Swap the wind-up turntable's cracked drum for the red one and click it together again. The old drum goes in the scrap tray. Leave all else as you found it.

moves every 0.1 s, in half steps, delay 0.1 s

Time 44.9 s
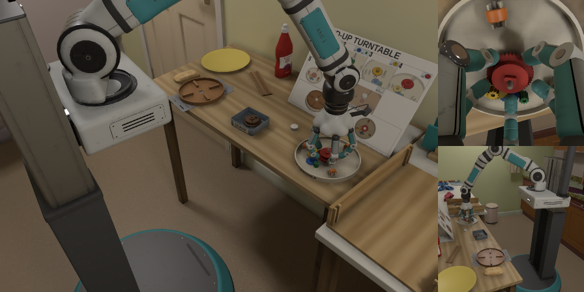C540 R567689454500600500437500422055t500464646i534489646m521529646r479529646l466489647e507544444

R496444503500498498500t500494500i506498500m504506500r496505500l494498500
R479432526501488492500t500490500i509497500m506508500r495508500l491497500
R455438551502476484500t500489500i511496500m507509500r493509500l489497500
R443450566504468470500t500488500i512496500m507509500r493510500l489497500
R439466569507462461500t500492500m505507500
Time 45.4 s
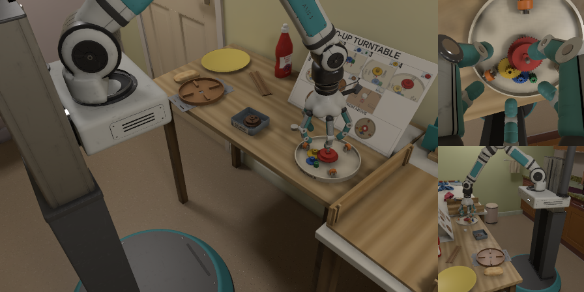C540 R562675462509600502447506415076t500454647i543486647m527537646r473537647l457486647e499533446

R443478566508462455500l495498500
R448480560510464453500
R451480556508464451500
R451482552506464448500
R453484553504462450500
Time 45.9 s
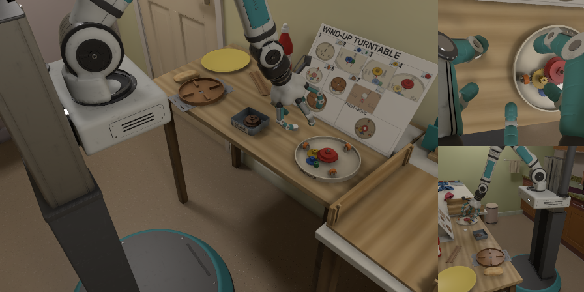C540 R549669479547587517486527405089t500447646i550484646m531542646r469542647l450484647e485520453

R455486557504462452500
R452490559502460452500
R448494562498458455500
R445496568491456463500
R442498573484452468500
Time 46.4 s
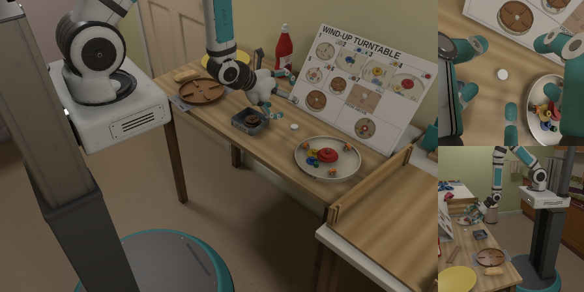C540 R536666495568562539533522408089t500447646i550484646m531542646r469542647l450484647e485525464

R440498575477450473500
R440498575473450476500
R442498575473450476500
R442500575472450478500
R442498575470452484500
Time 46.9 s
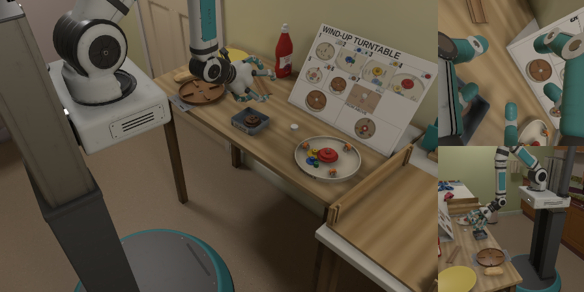C540 R520666516560558555572490431089t500447646i550484646m531542646r469542647l450484647e479528477

R445496572465454492500
R449500566460456501500
R454504563455458508500
R458508559452460512500
R459510557454462514500
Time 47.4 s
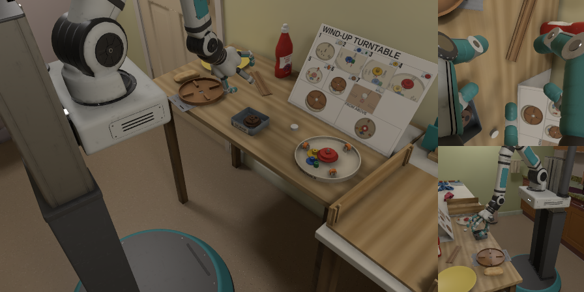C540 R506667535539576552592471473089t500447646i550484646m531542646r469542647l450484647e467522480

R459514555453464518500
R459518557453464518500
R458522559453464518500
R452528563453464518500
R447540566457464519500
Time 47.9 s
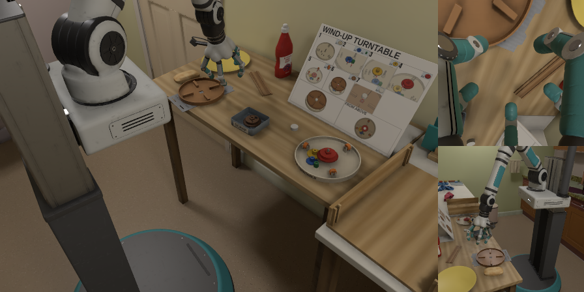C540 R494673551513597522597483516089t500447646i550484646m531542646r469542647l450484647e461525487

R450550564462464517500
R464554544474472511500
R479550522489482505500
R493530505498492502500
hold
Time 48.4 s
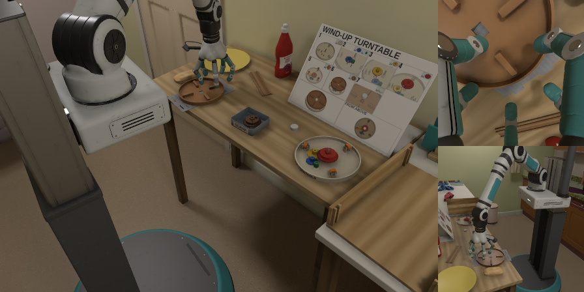C540 R485686562500600499591500542089t500447646i550484646m531542646r469543647l450484647e460543503

R500498498502500500500
hold
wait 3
R500496498
R500496496
hold
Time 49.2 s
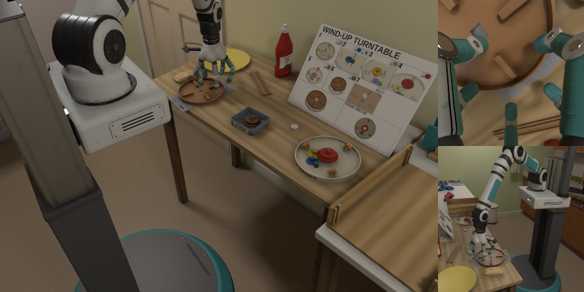C540 R485687562500600500591500542089t500447646i550484646m531542646r469543647l450484647e460544504

hold
hold
R502508498t500503500i497501500m498497500r502497500l503501500
R502518498t500507500i493502500m496494500r504494500l507502500
R502520498t500510500i490503500m494492500r506492500l510503500
R502518498t500511500i489504500m493491500r507491500l511504500
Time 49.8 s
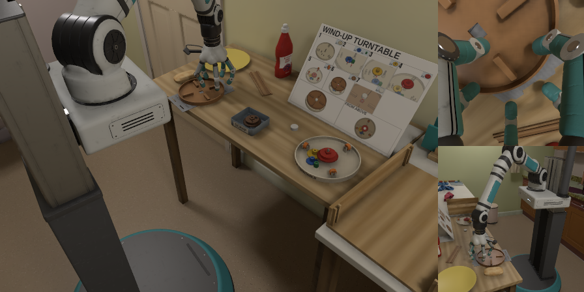C540 R485689562500600500591500542081t500452647i547485647m529539647r471539647l454485647e461546504

R500514498t500512500i489504500m493490500r507490500l512504500
R500510498t500512500i489504500m493490500r507490500l512504500
R498504498t500502499i497501499m498498499r502497499l504501499
Rt500509497i487504495m492489495r508489495l513504495
R498500498t500517492i477507489m486480489r515480489l522507489
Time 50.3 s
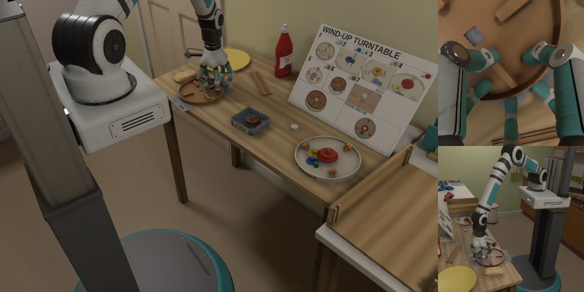C540 R485692562500600500591500542056t500464647i534489646m521529646r479529647l468489646e461548505

Rt500524489i471509485m482474485r519474484l529510484
Rt500524489i479507488m484477486r517476485l521507488
R500498498t500524489i491503495m485479487r515478486l509503495
R500494498i500500501r513478487l505501497
R502472496i503499503
